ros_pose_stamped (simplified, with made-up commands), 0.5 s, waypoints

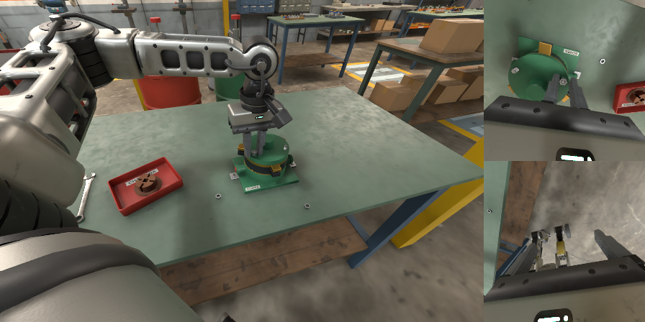R 342 -215 1067, 0 0 -100, 0 -100 0, 110. L 430 229 962, 0 0 -100, -77 64 0, 20. Base. Head 34 43. Camera 109 47 1269, 61 41 -68, 56 -83 0
right_pose: {position: {x: 0.3415, y: -0.2148, z: 1.0673}, orientation: {x: -1.000, y: 0.000, z: 0.000, w: 0.000}}
right_gripper: {position: 0.1100}
left_pose: {position: {x: 0.4300, y: 0.2291, z: 0.9617}, orientation: {x: -0.423, y: 0.906, z: 0.001, w: 0.002}}
left_gripper: {position: 0.0203}
base: {forward: 0.0000, left: 0.0000, turn_left: 0.000}
head: {pan: 0.595, tilt: 0.750}

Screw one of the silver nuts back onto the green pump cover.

right_pose: {position: {x: 0.3414, y: -0.2148, z: 1.0671}, orientation: {x: -1.000, y: 0.000, z: 0.000, w: 0.000}}
left_pose: {position: {x: 0.4302, y: 0.2287, z: 0.9625}, orientation: {x: -0.850, y: 0.527, z: -0.001, w: 0.003}}
